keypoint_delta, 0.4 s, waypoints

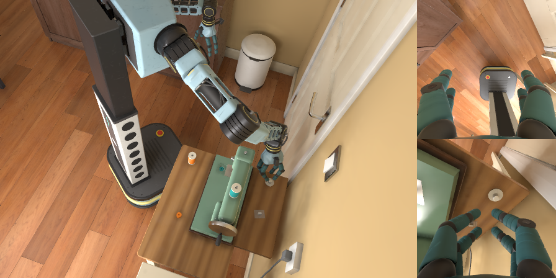R 352 1220 552, 7 92 -39, 98 0 19, 17, tips 19 -17 131, 19 16 131, -19 16 131, -19 -16 131. L 86 1189 1240, 0 100 0, 55 0 -84, 112, tips 19 66 131, 19 -66 131, -19 -66 131, -19 66 131. Base. Camera 1308, 7 86 50, 100 -8 0

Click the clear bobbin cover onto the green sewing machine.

R479531357481500503491500493t500499500i500501500m500501500r500498500 L500500500500500500500500500 B500500500
